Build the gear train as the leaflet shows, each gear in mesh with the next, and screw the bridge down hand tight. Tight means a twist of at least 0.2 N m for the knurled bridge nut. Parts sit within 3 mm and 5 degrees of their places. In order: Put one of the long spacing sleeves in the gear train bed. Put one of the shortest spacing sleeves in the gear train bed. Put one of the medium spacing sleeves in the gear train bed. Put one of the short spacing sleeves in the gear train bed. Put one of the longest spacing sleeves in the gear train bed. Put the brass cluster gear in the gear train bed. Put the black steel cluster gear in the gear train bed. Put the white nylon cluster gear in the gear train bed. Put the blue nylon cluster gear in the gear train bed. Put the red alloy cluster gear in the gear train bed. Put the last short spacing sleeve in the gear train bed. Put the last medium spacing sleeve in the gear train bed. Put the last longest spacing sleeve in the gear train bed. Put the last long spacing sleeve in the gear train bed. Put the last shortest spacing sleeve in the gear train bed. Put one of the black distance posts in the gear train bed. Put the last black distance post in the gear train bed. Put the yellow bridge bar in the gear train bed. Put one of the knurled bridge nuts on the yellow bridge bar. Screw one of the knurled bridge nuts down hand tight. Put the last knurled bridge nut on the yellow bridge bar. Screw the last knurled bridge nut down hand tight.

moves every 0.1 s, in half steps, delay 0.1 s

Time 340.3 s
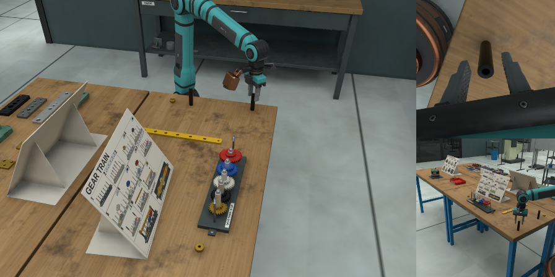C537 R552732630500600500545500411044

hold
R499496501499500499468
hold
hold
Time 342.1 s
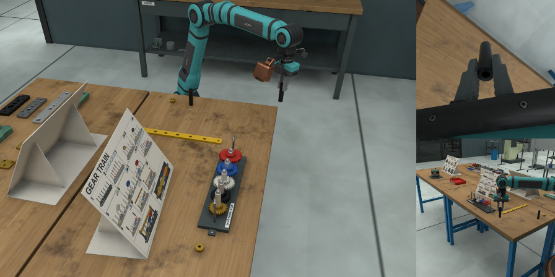C537 R581699595500600500563500422018

R551448437
R527466464
R512480486500498500500
R501492499
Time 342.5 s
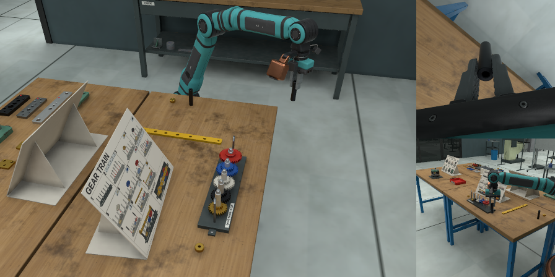C537 R587692586500600500566500425018

hold
hold
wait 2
B500501499
B499505498
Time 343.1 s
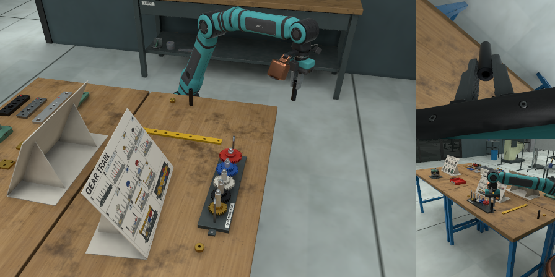C537 R587692586500600500566500425018

B498511495
B497518492
B496524489
B494531487
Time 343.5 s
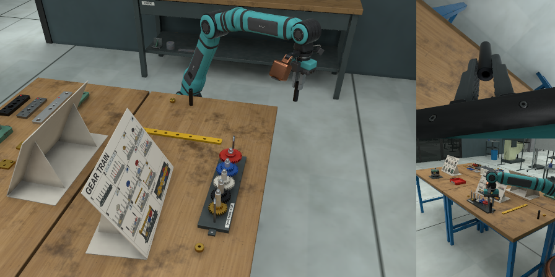C537 R590692583500600500565500424018

B493537485
B493542482
B492547480
B491552477
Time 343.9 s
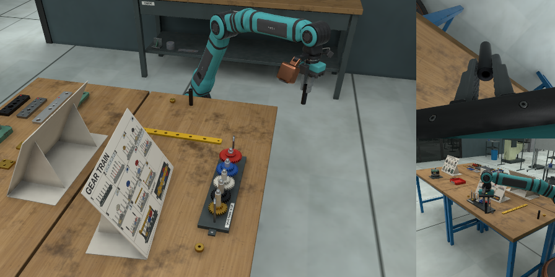C537 R598692576500600500561500421018

B490557475
B490562473
B490566472
B489569470
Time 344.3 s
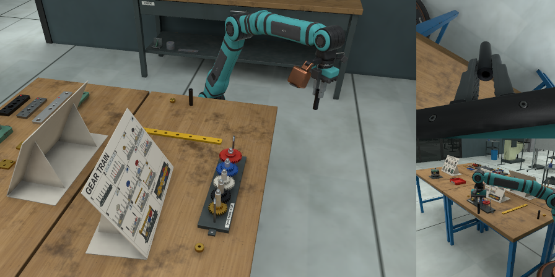C537 R609692565500600500555500417018

B488572469
B488575468
B488577467
B488578466
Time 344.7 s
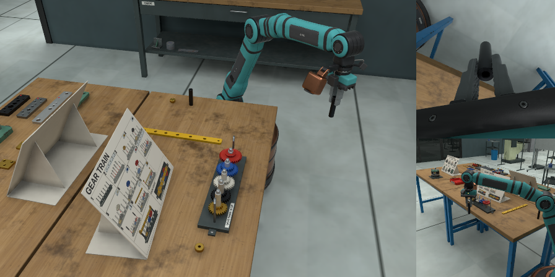C537 R622692551500600500548500412018

B488579465
B488580465
B487580465
B487580466
